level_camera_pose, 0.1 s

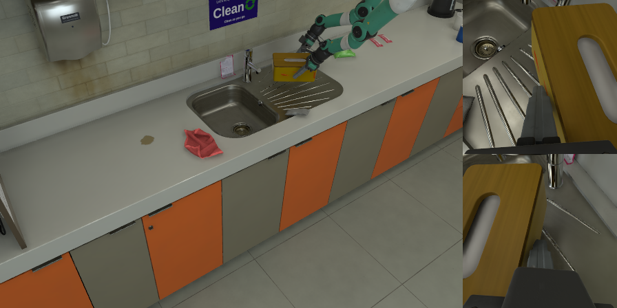R 336 1127 1998, -57 79 -22, -11 20 97, 0. L 333 1132 1850, -54 80 26, 17 -20 97, 0. Base. Camera 2132, 0 67 74, 100 0 0
R584782750443579478489520597000 L583783712446580526517480597000 B500500500

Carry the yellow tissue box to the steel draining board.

R584782748444579476488521597000 L583782714446579528519479596000 B501499496
